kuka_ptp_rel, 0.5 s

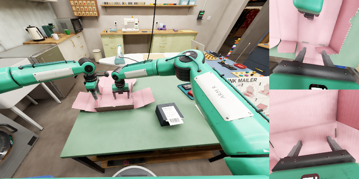R joints 102 -2 -118 72 111 -68 62, 620 95 15, 0 0 -100, 8 -100 0, 90. L joints 102 48 -103 104 97 -85 -31, 576 253 92, -2 1 -100, -100 -8 2, 57. Torso joints 524. Base. Head -1 41. Camera 138 1 522, 75 -1 -66, -1 -100 0

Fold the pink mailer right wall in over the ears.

R: PTP_REL {A1 -0.60, A2 -0.24, A3 -0.14, A4 -0.62, A5 -0.19, A6 0.12, A7 -0.25}
R: GRIP(89.7)
L: PTP_REL {A1 1.88, A2 -3.78, A3 0.91, A4 -11.33, A5 4.39, A6 -4.39, A7 -6.22}
L: GRIP(89.6)
SET_torso({t1 -1.0})
